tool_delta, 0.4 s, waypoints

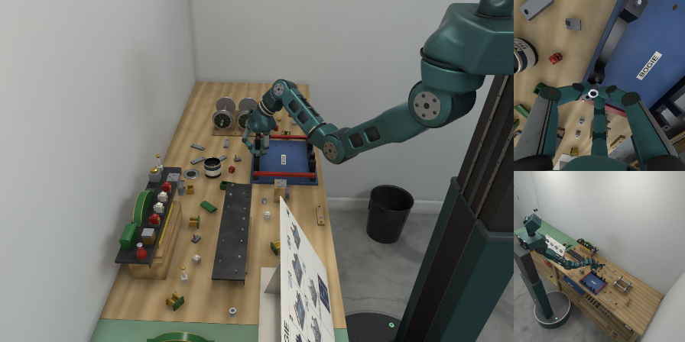R 20 765 1196, -1 100 -1, 99 1 -11, 8, tips 0 -24 152, 5 3 153, -6 4 152. Base. Camera 854, 1 58 82, 100 -1 0

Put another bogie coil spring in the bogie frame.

R500499528500500500492t500503499i498497498m503497498 B500500500
